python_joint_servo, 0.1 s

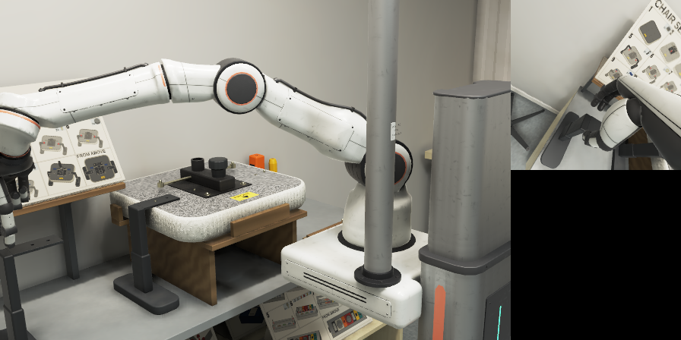R joints -61 53 48 -58 78 52, 536 649 300, 0 0 -100, 100 -3 0, 64, tips 21 24 177, 34 109 178, 9 110 178, -14 57 93, -30 56 84. Torso joints 542. Base. Camera -692 1026 748, 72 -64 -27, -67 -74 -3
arm.servo_j([-1.073, 0.916, 0.829, -1.013, 1.360, 0.911])
arm.gripper.move(0.064)
arm.move_thumb(0.021, 0.024, 0.177)
arm.move_index(0.034, 0.109, 0.178)
arm.move_middle(0.009, 0.110, 0.178)
arm.move_ring(-0.014, 0.057, 0.093)
arm.move_little(-0.030, 0.056, 0.084)
torso.move(0.542)
base.move(0.000, 0.000, 0.000)

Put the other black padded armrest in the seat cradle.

arm.servo_j([-1.073, 0.917, 0.836, -1.012, 1.350, 0.920])
arm.move_index(0.034, 0.110, 0.178)
arm.move_middle(0.009, 0.109, 0.178)
arm.move_little(-0.030, 0.056, 0.083)
